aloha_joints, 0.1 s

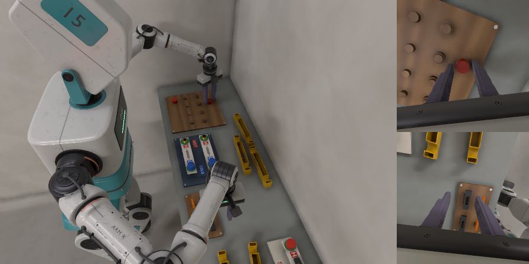R joints 89 50 -95 111 -93 85 -36, 428 -217 108, 0 0 -100, -99 -12 0, 53. L joints 90 64 -111 73 -83 70 -48, 485 492 29, 0 0 -100, 83 56 0, 42. Torso joints 384. Base. Camera 325 -643 991, 6 68 -73, 99 -10 -2
[1.563, 1.115, -1.937, 1.270, -1.454, 1.214, -0.844, 0.32, 1.552, 0.880, -1.652, 1.931, -1.614, 1.485, -0.635, 0.41, 0.384, 0.000, 0.000, 0.000]

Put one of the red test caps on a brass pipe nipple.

[1.542, 1.108, -1.938, 1.261, -1.454, 1.192, -0.846, 0.32, 1.552, 0.880, -1.652, 1.931, -1.614, 1.485, -0.635, 0.41, 0.385, 0.000, 0.000, 0.000]
